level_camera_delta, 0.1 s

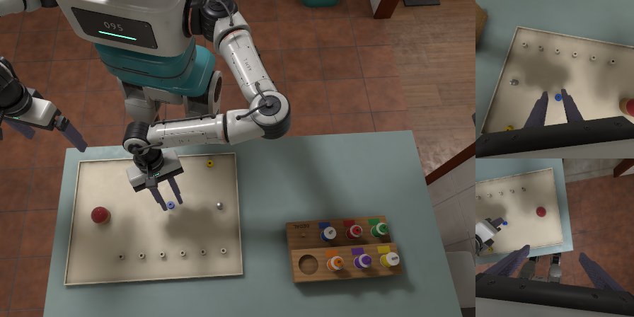R -443 788 378, 0 100 0, -97 0 25, 128. L -187 975 275, 15 94 -31, -91 0 -42, 34. Base. Camera 1030, 0 92 38, 100 0 0

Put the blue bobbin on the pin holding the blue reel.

R500499500 L491509502500500501500
